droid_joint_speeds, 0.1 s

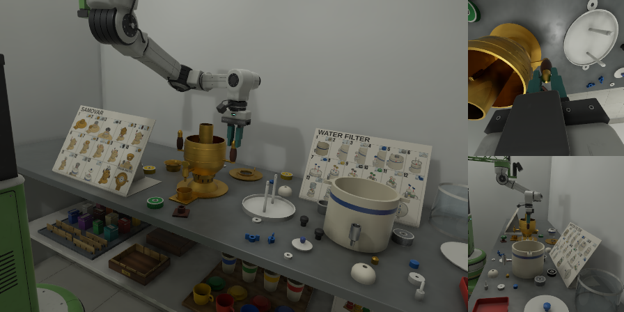R joints -7 66 92 108 -67 -95 -101, 581 -315 213, 0 0 -100, 1 -100 0, 21. Torso joints 509. Base. Camera -353 -776 469, 86 42 -28, 46 -88 9

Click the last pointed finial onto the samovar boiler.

[0.01, 0.00, -0.01, 0.02, -0.01, -0.02, -0.02, 0.79, 0.000, 0.000, 0.000, 0.00]
